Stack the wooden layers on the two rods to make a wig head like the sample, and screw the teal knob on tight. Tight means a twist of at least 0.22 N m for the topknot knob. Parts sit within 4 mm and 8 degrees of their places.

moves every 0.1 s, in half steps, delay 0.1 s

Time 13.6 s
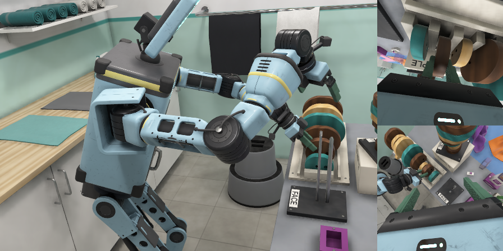C524 R588596500547581534559500419110e514598445 L602666550566571478532501595027e530627630

L488424486484500505500
L490440474471500511500
R500502500 L490458467466500512500
L491464465466500512500
L491466465465500513500
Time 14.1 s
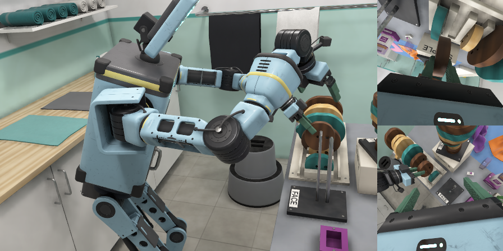C524 R588596500547581534559500419110e514598445 L600648545562570465531520593027e531621632

L493464467464500510500
L493466467464500510500
L491466465464500510500e497510500
L492466468466500512500
L492466468466500512500
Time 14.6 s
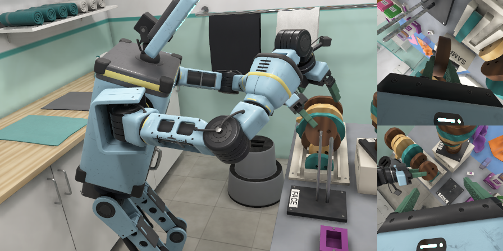C524 R588596500547581534559500419110e514598445 L597639536555561443527552581027e530625632

L492466468464500510500
L492464468464500510500
L492464468463500512500
L492462468466500512500
L492464468466500512500
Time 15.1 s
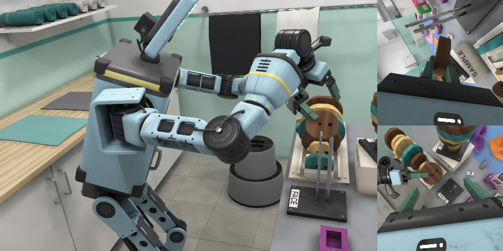C524 R588596500547581534559500419110e514598444 L595629527549545425519578560027e529630629

L492462468464500510500
L493464470464500510500
L493462470466500512500
L492464468465500513500e494518478
L490466464464500510500
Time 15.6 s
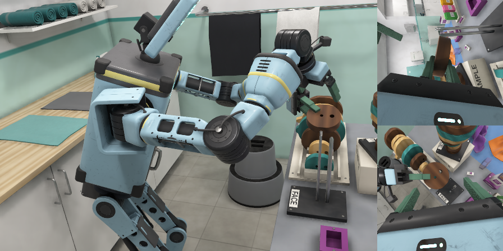C524 R588596500547581534559500419110e514598445 L593620519545524414509594532027e527636624

L483474447465500509500
L477484429470500510500
L475498428475500509500
L480504441484500505500
L488510466
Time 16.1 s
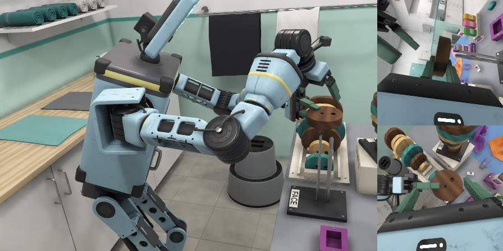C524 R588596500547581534559500419110e514598445 L589614504544503410500600503027e523643611

L496512489
L500510500
L499506502
hold
hold
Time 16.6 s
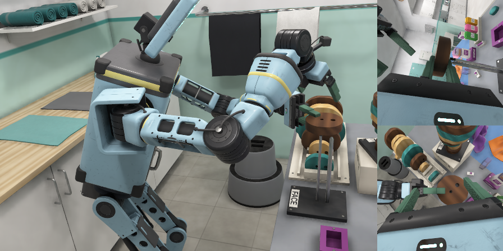C524 R588596500547581534559500419110e514598445 L587617500544501410499600501027e522645607

hold
hold
L500502500497498500500
L500504500
L500508500
L500508500
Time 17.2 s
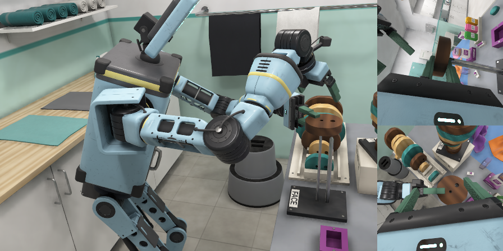C524 R588596500547581534559500419110e514598445 L587618500545500410499600499027e521646607

L500512500
L500512500
L500512500
L500510500503500500500
L501510498506500502500
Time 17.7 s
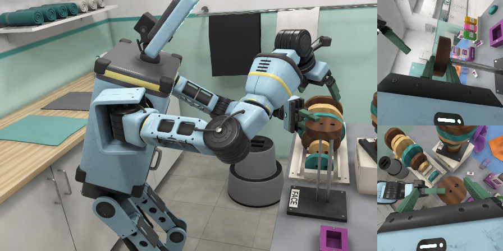C524 R588596500547581534559500419110e514598445 L587621500545500410499600500027e520647607

L501510498506500502500
L501510498506500502500
L500510500
L498510499
L500512500
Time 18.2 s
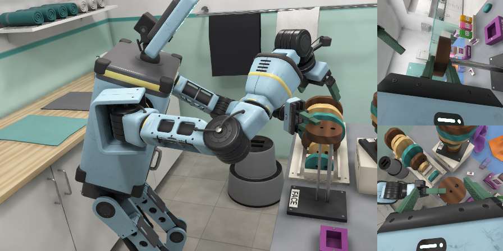C524 R588596500547581534559500419110e514598445 L587624500544505411497600505027e521647607

L500510500
L499510502498500499500e498502506
L499510502496500499500e497504508
L499508502496500499500e496506505
Le499504502
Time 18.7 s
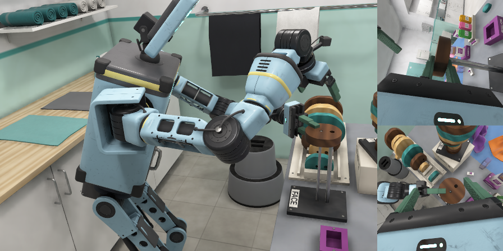C524 R588596500547581534559500419110e514598445 L587627500545503411498600503027e520648608

L500500500
hold
hold
L500516500497500498500
L500534500
L499554502497500498500
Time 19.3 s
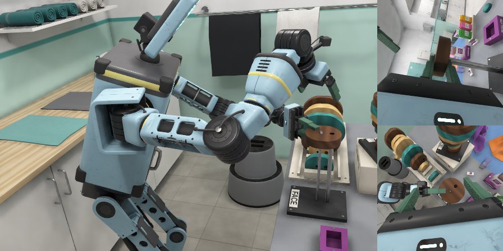C524 R588596500547581534559500419110e514598445 L587629500545502411499600501027e519649609

L499564502
L498576499
L497580498499500502540e519476522
L498574499499500502540
L502560501500500500540
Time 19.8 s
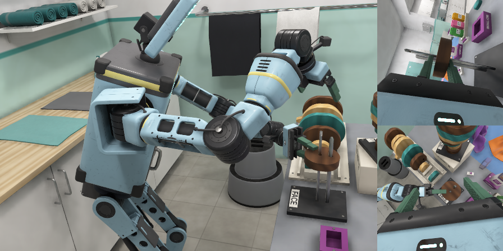C524 R588596500547581534559500419110e514598445 L587646500545500411499600500034e520649613

L505554504502500501540
L500566503502500501534
L499574502
L498570499
L500552500
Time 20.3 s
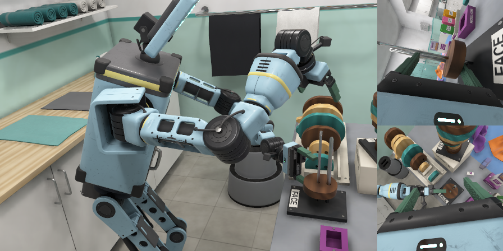C524 R588596500547582534559500419110e514598445 L587665500546500411499600500096e525640612

L495532506
L492512514
L491502521
L490500520
L492498517
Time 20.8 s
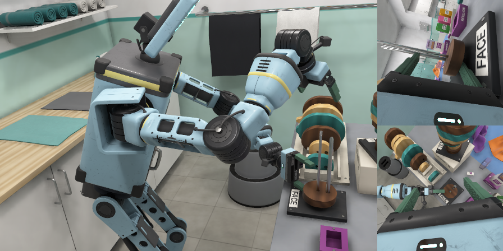C524 R588596500547581534559500419110e514598445 L586671503546500411499600500097e524642613

L493498512
L491498515
L489498521
L489498521
L490500520e500498523
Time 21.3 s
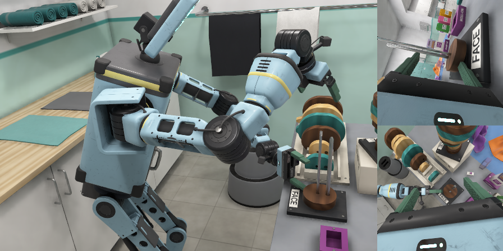C524 R588596500547581534559500419110e514598444 L584670508546500411499600500096e523644619

L493502512e502496514
Le502498504
hold
hold
L490490533507500498487
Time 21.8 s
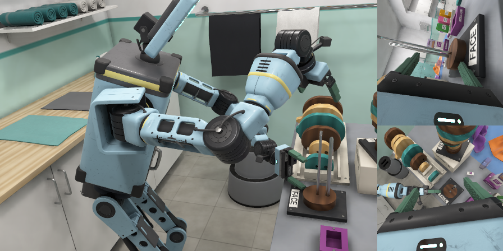C524 R588596500547581534559500419110e514598444 L582671510546500411499600500096e523644622

L481482561511500496460
L481478561514502495500
L485474536514504495500e455548539
L494474531514502495500e449558521
L498480536515500497500e460540519
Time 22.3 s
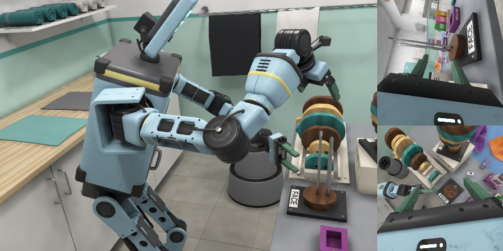C524 R588596501547581534559500419110e514598445 L579666521544507411502600509056e516651635

L499478540516500495488e479512524
L501480544523500493500e492494530
L506482548533502490500e504480534
L512486547536502490500e516470532
L514494541536502490500e520464526
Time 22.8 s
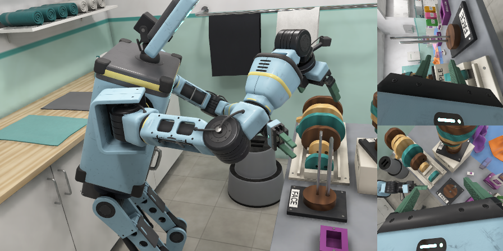C524 R588596500547581534559500419110e514598445 L579660534545526414509594533044e510654642

L516500535536502490500e522462517
L517500533539502489497e523460513
L519504535539502489500e523460510
L520502536536502490500e521462509
L519502535537502491500e522462507
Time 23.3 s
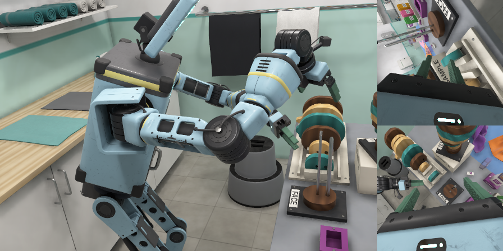C524 R588596500547581534559500419110e514598445 L584660543547549426519576562041e516644647

L519500535537502491500e522462504
L519500535536502490500e519464502
L519498537537500488500
L519500537539500489500
L519498537537502491500
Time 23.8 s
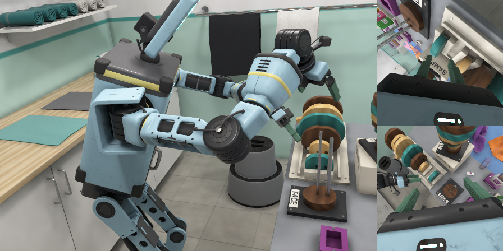C524 R588596500547581534559500419110e514598445 L589660553552566446526548584041e521635648

L520500536537502491500
L519500537537502491500
L518496536536502490500
L517496533536502490500
L516498528529500492500
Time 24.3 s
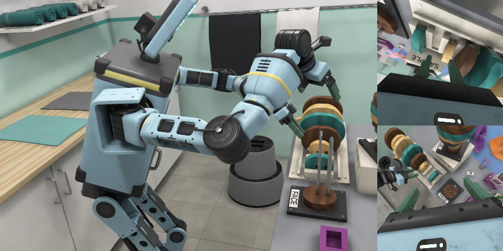C524 R588596500547581534559500419110e514598445 L594660563557576469531515594041e525627647

L511498521520500493500e508480496
L506498512511500496500
L501498506506500499500
hold
L500502500
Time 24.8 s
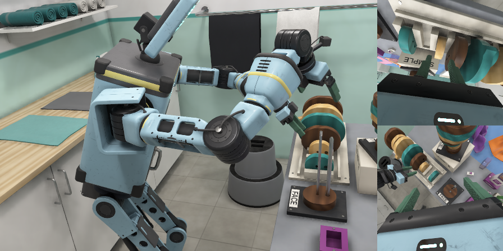C524 R588596500547581534559500419110e514598445 L596659566560577479532501595041e527623646

hold
hold
hold
L511512496
L522526491
L529536489
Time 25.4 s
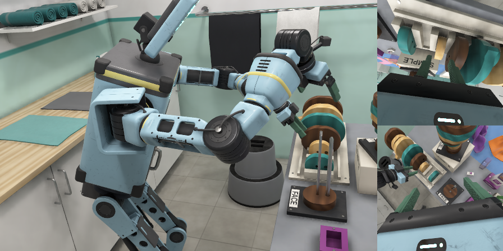C524 R588596500547581534559500419110e514598445 L597661566560577479532501595041e527623645

L531538489
L533540490
L530540490
L529536492
L525530491
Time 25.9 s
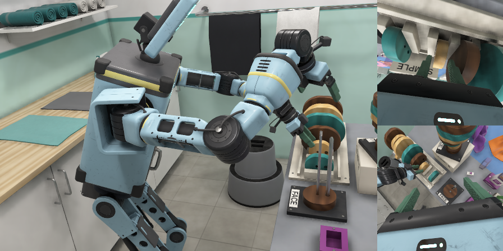C524 R588596500547582534559500419110e514598445 L605672563560577479532501595041e528627638

L514518495
hold
hold
L500498500500500500460
hold
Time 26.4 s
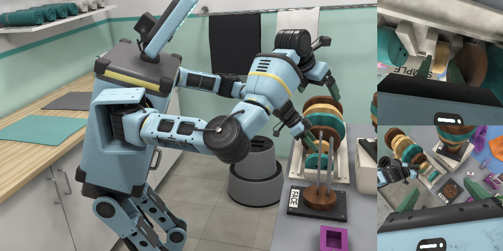C524 R588596500547581534559500419110e514598445 L608675562560577479532501595041e528629635

hold
hold
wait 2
L500474500
L500446497497500500500e508470509
L496426489492500501500
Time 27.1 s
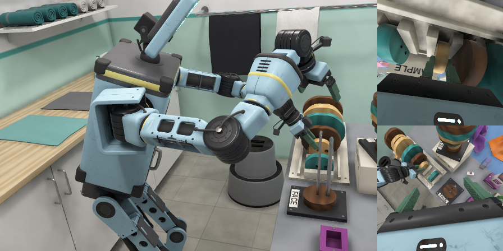C524 R588596500547582534559500419110e514598445 L608671562560577479532501595026e528628635

L490428480485500506500
L487434467475500509500
L487444457467500510500
L487450452463500512500
L487450452463500512500
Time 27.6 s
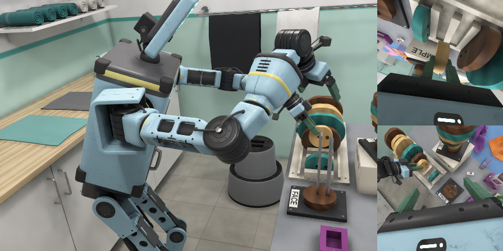C524 R588596500547581534559500419110e514598445 L605654554555575463531523592026e530623636

L487450452465500513500
L488450453466500512500e502500491
L488448453464500510500e502500491
L487446452463500512500
L487448452463500512500
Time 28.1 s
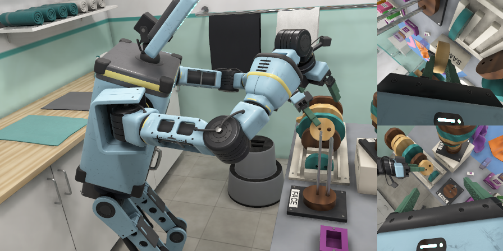C524 R588596500547581534559500419110e514598445 L602640542547565440526555579026e530623634

L488448453463500512500
L487446455464500510500
L487446455464500510500
L487446455464500510500
L487446455463500512500
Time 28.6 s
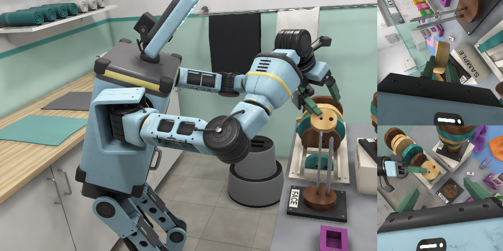C524 R588596500547582534559500419110e514598445 L598626529541546421518581556026e530626629

L489448456463500512500
L487452452463500512500e498512473
L484466445466500512500e496520466
L479480439466500512500e492532458
L475498428463500512500e483544449
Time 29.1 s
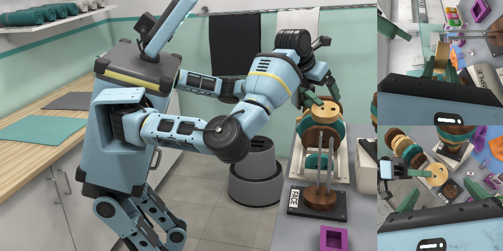C524 R588596500547582534559500419110e514598445 L594614516537522410508596527026e529630621

L475506425464500510500
L477512434470500510500
L482512451477500507500
L491510473
L496512492
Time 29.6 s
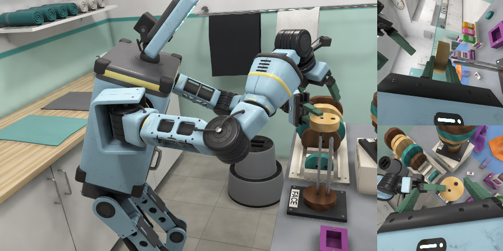C524 R588596500547582534559500419110e514598445 L589617499536501407499600500026e524641608

L500510500498500499500
hold
L500502500
hold
hold
hold
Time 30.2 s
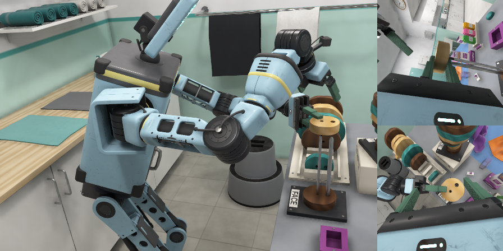C524 R588596500547581534559500419110e514598445 L589618499536500407499600500026e523643607

hold
L501502498
L500506497
L498510499
L500512500
L500510500502500501500
L500510500504500501500
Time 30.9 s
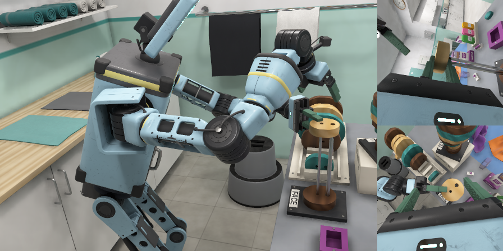C524 R588596500547581534559500419110e514598445 L589620499536500407499600500026e523643607

L501510498506500502500
L501510498506500502500
L500510497504500501500
L500510500
L500512500
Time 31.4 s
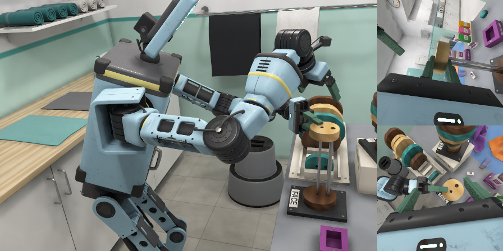C524 R588596500547581534559500419110e514598445 L589623499536505407498600504026e523643607

L500512500
L500512500498500499500
L499510502496500499500
L499508502
hold
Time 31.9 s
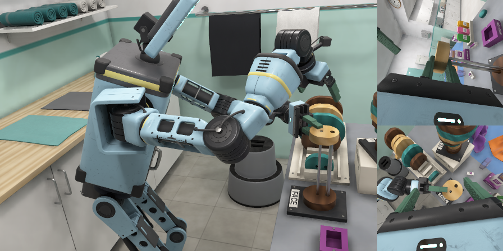C524 R588596500547581534559500419110e514598445 L589626499536503407498600503026e522645607

hold
L500518500496500499500
L500538500494500498500
L500560500
L500570500498500499540
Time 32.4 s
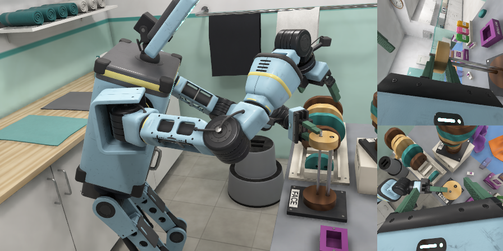C524 R588596500547581534559500419110e514598445 L589631499536501407499600500026e520648607

L500582500500500500540
L500588500500500500540
L500588500500500500540
L500588500500500500535
L500574500
